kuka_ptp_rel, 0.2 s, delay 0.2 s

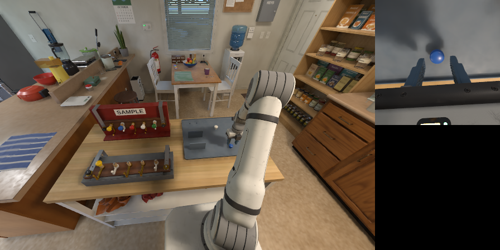R joints 27 36 109 0 34 -26, 514 -229 59, 0 0 -100, -1 -100 0, 45. Torso joints 554. Base. Camera 6 140 731, 73 -9 -68, -12 -99 0

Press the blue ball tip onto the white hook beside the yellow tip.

PTP_REL {A1 -0.01, A2 0.38, A3 -0.18, A4 0.00, A5 -0.18, A6 0.00}
